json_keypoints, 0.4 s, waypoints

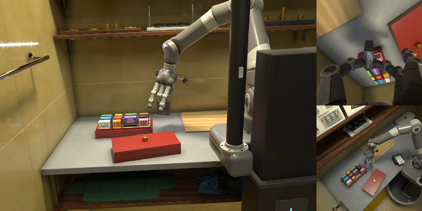R 528 303 175, 9 19 -98, -85 53 2, 18, tips 0 -24 158, 30 99 175, 0 18 160, -30 95 176. Camera -865 492 606, 95 -11 -31, -13 -99 -4
{"arm": {"points": [517.2, 281.1, 292.4, 544.7, 293.3, 174.6, 512.0, 313.6, 175.4], "thumb": [0.0, -23.7, 158.5], "index": [30.3, 98.7, 175.2], "middle": [0.0, 18.1, 160.3], "ring": [-30.3, 95.0, 176.4]}}

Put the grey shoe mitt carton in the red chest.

{"arm": {"points": [530.0, 443.2, 292.3, 542.6, 467.2, 174.8, 518.9, 470.3, 175.3], "thumb": [0.0, -16.7, 155.3], "index": [30.3, 98.6, 175.3], "middle": [0.0, 7.5, 155.3], "ring": [-30.3, 94.9, 176.5]}}
